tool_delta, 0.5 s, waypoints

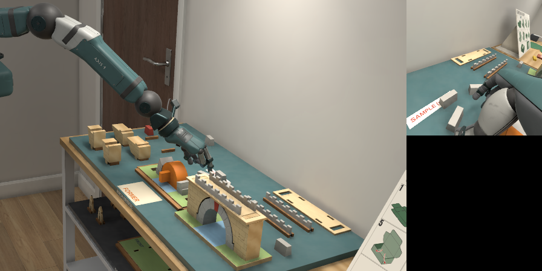R 37 654 1527, 29 89 35, 77 0 -64, 38, tips 14 10 125, 15 83 125, 7 43 74. Base. Camera 732, 2 35 94, 100 -7 0

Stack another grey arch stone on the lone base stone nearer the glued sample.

R499501539501500498500t500500500i500500500m500500500 B500500500
